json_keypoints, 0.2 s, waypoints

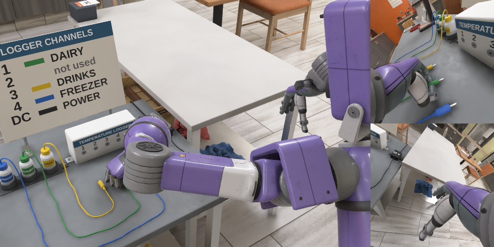R 375 18 190, -12 0 -99, 99 0 -12, 96, tips 15 -12 123, 21 106 124, 4 106 125, -13 107 122. L 462 527 -6, 13 4 -99, 29 -96 0, 0, tips 18 -35 105, 19 -56 107, 6 -44 73, -10 -40 65. Base. Camera -419 594 844, 77 -24 -59, -29 -96 1
{"right": {"points": [389.9, 17.4, 309.5, 317.8, 17.9, 197.4, 433.0, 17.8, 183.4], "thumb": [14.9, -12.0, 123.1], "index": [21.1, 105.6, 124.2], "middle": [3.9, 106.3, 125.3], "ring": [-12.6, 106.7, 121.6]}, "left": {"points": [446.0, 522.0, 113.0, 464.8, 517.7, -5.9, 459.0, 536.9, -5.8], "thumb": [17.8, -34.8, 104.9], "index": [19.5, -56.0, 106.6], "middle": [6.1, -43.6, 72.7], "ring": [-10.0, -40.4, 64.8]}, "base": [0.0, 0.0, 0.000]}

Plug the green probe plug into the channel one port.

{"right": {"points": [389.9, 17.5, 309.6, 317.8, 17.9, 197.5, 433.0, 17.9, 183.5]}, "left": {"points": [446.1, 522.1, 112.5, 464.9, 517.8, -6.3, 459.1, 537.0, -6.2], "thumb": [20.7, -54.5, 92.9], "index": [23.6, -36.9, 93.4], "middle": [6.1, -43.6, 69.7], "ring": [-9.9, -40.4, 61.8]}, "base": [-0.1, 0.1, 0.000]}
